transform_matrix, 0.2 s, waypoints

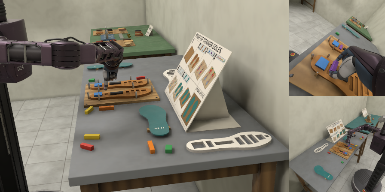R 395 155 64, -17 -6 -98, -30 95 -1, 21, tips 13 16 104, 12 61 105, 5 38 53, -8 35 47, -18 35 43. Base. Camera 825 -1136 502, -19 92 -34, 98 18 -5
matrix: -0.937 -0.305 -0.172 0.395 -0.299 0.952 -0.061 0.155 0.182 -0.006 -0.983 0.064; gripper: 0.021; thumb: 0.013 0.016 0.104; index: 0.012 0.061 0.105; middle: 0.005 0.038 0.053; ring: -0.008 0.035 0.047; little: -0.018 0.035 0.043
base: 0.000 0.000 0.000

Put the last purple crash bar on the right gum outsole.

matrix: -0.935 -0.313 -0.167 0.394 -0.309 0.950 -0.051 0.157 0.175 0.004 -0.985 0.060; gripper: 0.006; thumb: 0.014 0.030 0.101; index: 0.014 0.047 0.102; ring: -0.008 0.035 0.048
